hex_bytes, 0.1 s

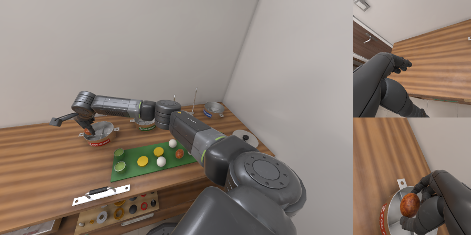R -418 455 407, 1 100 0, -86 1 51, 29, tips 15 16 124, 15 76 125, 6 44 67, -10 41 59, -21 41 53. L -483 110 33, 0 100 1, 72 0 -70, 96, tips 15 12 123, 21 -106 124, 4 -106 125, -13 -107 122, -28 -104 102. Base. Head -46 38. Camera 543, 3 65 76, 100 -5 0

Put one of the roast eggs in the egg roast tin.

7F97F687480180081EDA7800800800800800800800800800800800800800800800800800800800800800000800800800800800800800800800800800800800800800800800800800800
